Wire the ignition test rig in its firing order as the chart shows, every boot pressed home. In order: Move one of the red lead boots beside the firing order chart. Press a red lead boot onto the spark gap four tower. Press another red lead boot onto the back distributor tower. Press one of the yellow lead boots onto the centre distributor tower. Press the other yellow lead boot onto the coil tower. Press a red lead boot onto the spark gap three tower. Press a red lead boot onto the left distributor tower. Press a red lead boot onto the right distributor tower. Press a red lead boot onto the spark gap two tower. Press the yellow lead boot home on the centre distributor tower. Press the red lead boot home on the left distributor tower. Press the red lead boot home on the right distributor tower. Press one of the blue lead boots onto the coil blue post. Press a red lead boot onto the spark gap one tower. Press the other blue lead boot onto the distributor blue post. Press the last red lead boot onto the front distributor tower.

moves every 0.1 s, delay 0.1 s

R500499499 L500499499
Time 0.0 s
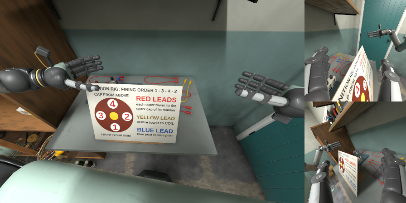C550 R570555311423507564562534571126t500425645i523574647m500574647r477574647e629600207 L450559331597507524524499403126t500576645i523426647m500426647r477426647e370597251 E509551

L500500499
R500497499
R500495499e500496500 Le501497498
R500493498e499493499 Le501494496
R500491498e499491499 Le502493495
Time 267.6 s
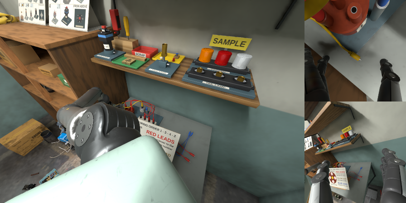C542 R606557224504507600594534494126t500425645i523574647m500574647r477574647e560602113 L424687407519597515515513402126t500574645i523398629m500427647r477397629e412592327 E561543

L499500497500497498500t500491500m500510500
L498501497499496497500t500490500m500511500
L498501497499495497500t500490500m500511500
L499501497499495497500t500492500m500511500
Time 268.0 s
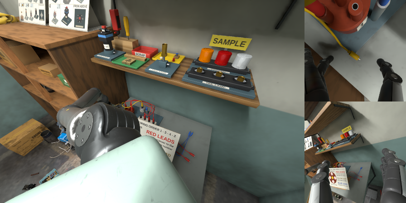C542 R606557224504507600594534494126t500425645i523574647m500574647r477574647e560602113 L423688406522596515521511403105t500563646i523398629m500440647r477397629e412593327 E561543

L498501496499495497500t500494500m500511500
L498501496499496497500t500494499m500511499
L498501496499496497500t500494499m500511500
L498501497499495497500t500493499m500511500
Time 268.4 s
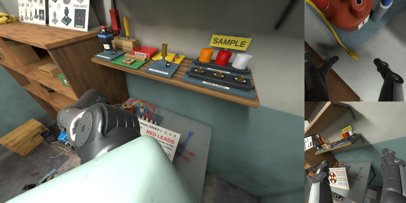C542 R606557224504507600594534494126t500425645i523574647m500574647r477574647e560602113 L423689405525596515528508404085t500556645i523398629m500453646r477397629e412594326 E561543

L498501497499495497500t500492499m500512500
L498501497499496497500t500491500m500512500
L499501497499497498500t500491500m500512500
L500502499499497499500t500491500m500512500
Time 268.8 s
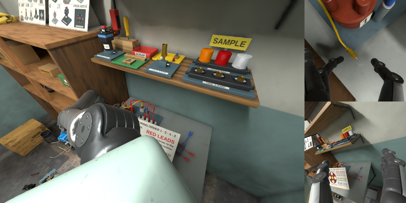C542 R606557224504507600594534494126t500425645i523574647m500574647r477574647e560602113 L422690404528595515534505406063t500547645i523398629m500466647r477397629e413594326 E561543

L500502500t500491500m500505500
L501502501t500491500m500505500
L501502502t500490500
L501502502t500489500
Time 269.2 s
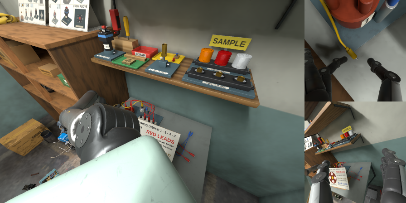C542 R606557224504507600594534494126t500425645i523574647m500574647r477574647e560602113 L422691405528595515536505407047t500538645i523398629m500474647r477397629e414595327 E561543

L501502501t500495500
L501503501t500493498i500502502m500513496r500503502
L501503502t500499500i500500499m500501500r500501500
L501502502t500496500r500499500
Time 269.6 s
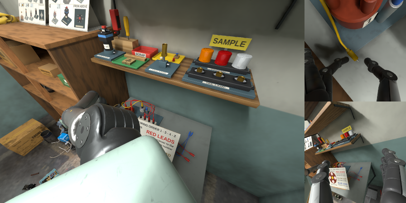C542 R606557224504507600594534494126t500425645i523574647m500574647r477574647e560602113 L423693406528595515536504407032t500531644i523398630m500481645r477400631e415595328 E561543

L501501501t500496501m500494502
L501501501t500497500i500498498m500503499
L502501502t500488497i500499499m500519493r500503503
L502501502t500499500i500498498m500498500r500500501
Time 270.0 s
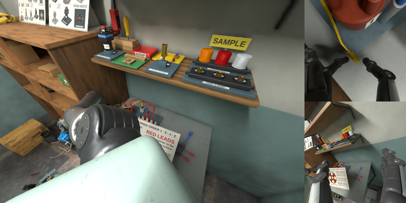C542 R606557224504507600594534494126t500425645i523574647m500574647r477574647e560602113 L424693407528595515535504407027t500527644i523402633m500481645r477398629e417595330 E561543

L501501502
L501501502r500499499
L501500502i500497498
L501500502r500498498
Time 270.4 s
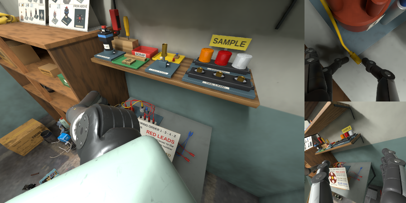C542 R606557224504507600594534494126t500425645i523574647m500574647r477574647e560602113 L424694408528595515535505407033t500526645i523403634m500475646r477399631e418595331 E561543

Li500496497
Li500496496
hold
Li500497497
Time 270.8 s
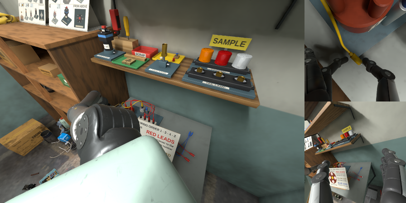C542 R606557224504507600594534494126t500425645i523574647m500574647r477574647e560602113 L424694408528595515535505407034t500527645i523400632m500475646r477399631e418595332 E561543

hold
hold
L501499498500498502500
L502498498500496505500i500496496
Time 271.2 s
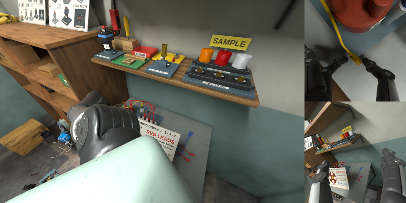C542 R606557224504507600594534494126t500425645i523574647m500574647r477574647e560602113 L424694408527595515537505407034t500527645i523400631m500475646r477399631e418596331 E561543

L502498497501494507500
L503497497501493509500
L502498497501492510500
L503498498501493510500
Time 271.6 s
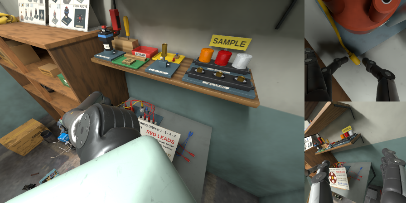C542 R606557224504507600594534494126t500425645i523574647m500574647r477574647e560602113 L425694407513597518545511411034t500527645i523400631m500475646r477399631e415598325 E561543

L504499498500493510500
L504499499500493510500
L504499499501494508500
L503500499501495506500
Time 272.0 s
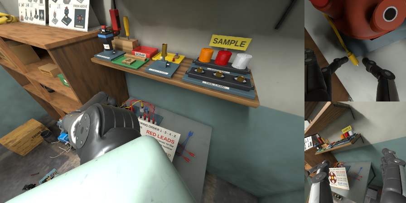C542 R606557224504507600594534494126t500425645i523574647m500574647r477574647e560602113 L426694407497598519552518416034t500527645i523400631m500475646r477399631e415600323 E561543

L501500499500497504500
hold
L500499499
hold
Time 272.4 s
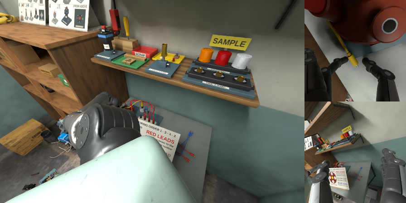C542 R606557224504507600594534494126t500425645i523574647m500574647r477574647e560602113 L426694407493598519553520418034t500527645i523400631m500475646r477399631e416600324 E561543

Lt500499500i500498498m500501500r500498498
L499499499t500495500m500504500
L499499500
Lm500504500r500498498
L499499500t500496500i500497497m500504500
L499499500t500496500m500504500
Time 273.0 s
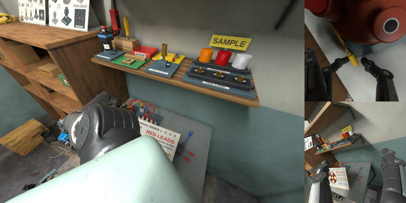C542 R606557224504507600594534494126t500425645i523574647m500574647r477574647e560602113 L426694407493598519553520418026t500522645i523401632m500479646r477400631e416600324 E561543

L499499501t500496500m500504500
Lt500496500m500505500
Lt500496500
L500497499t500496500m500505500
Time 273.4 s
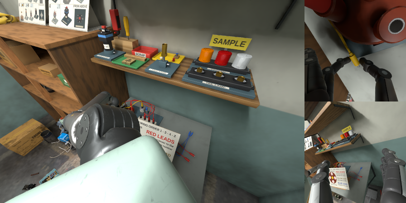C542 R606557224504507600594534494126t500425645i523574647m500574647r477574647e560602113 L426694408493598519553520418018t500519645i523401633m500483647r477400631e416600325 E561543

L499494498t500495498m500508497r500498498
L498491496t500485493i500499499m500524488r500501500
L497488494t500476487i500502502m500537477r500504503
L496486493t500474486i500505504m500538476r500506504
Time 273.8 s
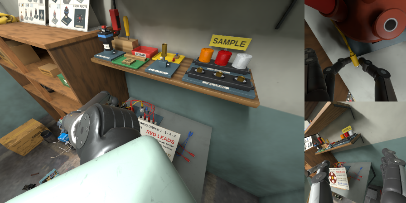C542 R606557224504507600594534494126t500425645i523574647m500574647r477574647e560602113 L425691407493598519553520418011t500516644i523402633m500486645r477402633e414599323 E561543

L496486492i500506504r500505504
L498490495i500506504m500536478r500503502
L499496498i500505504
Li500507504r500501500
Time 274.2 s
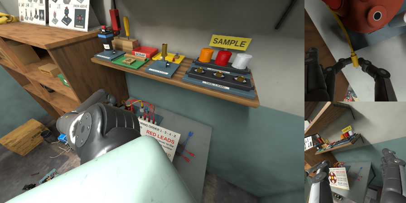C542 R606557224504507600594534494126t500425645i523574647m500574647r477574647e560602114 L424686405493598519553520418009t500514643i523409638m500488645r477410639e412598321 E561543

Lr500503502
Li500504502r500505503
Li500505502r500505503
Li500505502r500503501
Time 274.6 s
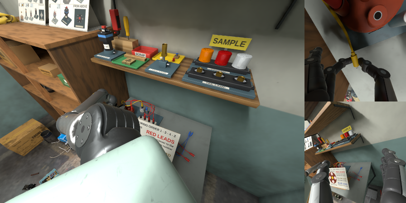C542 R606557224504507600594534494126t500425645i523574647m500574647r477574647e560602113 L424687405493598519553520418009t500514643i523415642m500488645r477413641e412598321 E561543

Li500505502r500502501
Lt500478489i500504502m500533481r500503501
L500502499t500481491m500528485r500504502
L499504500t500484493m500524488
L499505500t500485494m500522490r500504502
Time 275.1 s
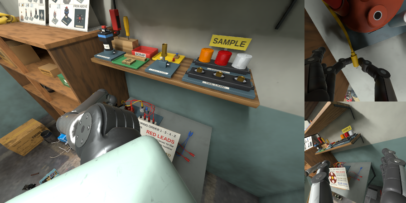C542 R606557224504507600594534494126t500425645i523574647m500574647r477574647e560602113 L424687405493598519553520418009t500515643i523422645m500488645r477419644e412598321 E561543

L499505500t500487495m500520491
L499505500t500487495m500519492
L499504500t500488495m500518492
L500504500m500517493r500501500
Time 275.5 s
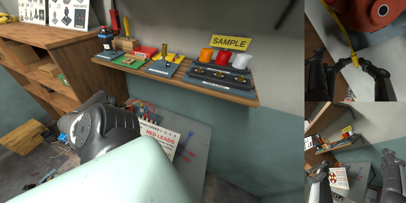C542 R606557224504507600594534494126t500425645i523574647m500574647r477574647e560602113 L424690405493598519553520418010t500515644i523422645m500487645r477422645e413599322 E561543

L500505500
L500505500t500489495m500516493
L499504500t500489496
L499504499
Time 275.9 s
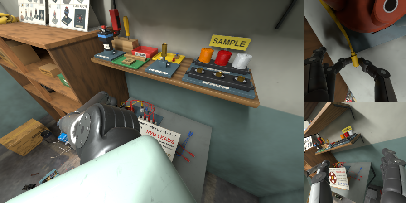C542 R606557224504507600594534494126t500425645i523574647m500574647r477574647e560602113 L424692406493598519553520418010t500515644i523422645m500487645r477423645e414599322 E561543

L500505499
L500505499
L500504499
L500503499
